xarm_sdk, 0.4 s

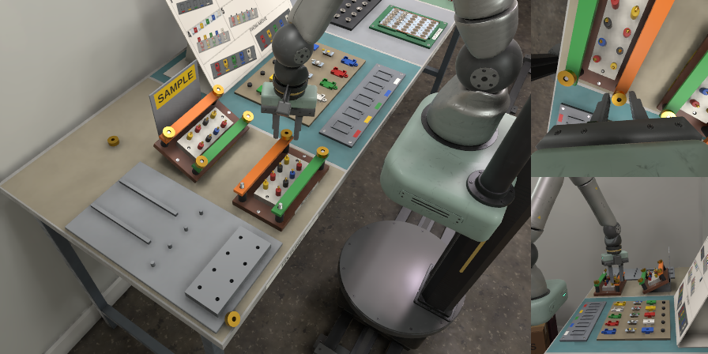R 353 222 71, 0 0 -100, 88 47 0, 34. Base. Camera 18 841 755, 34 -54 -77, -84 -55 2
arm.set_servo_cartesian([353.2, 222.4, 70.8, 179.9, 0.2, 118.0])
arm.set_gripper_position(259)
base.move(0.0, 0.0, 0.0)

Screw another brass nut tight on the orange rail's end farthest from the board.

arm.set_servo_cartesian([353.3, 222.4, 70.1, 179.9, 0.2, 173.2])
base.move(0.0, 0.2, 0.0)
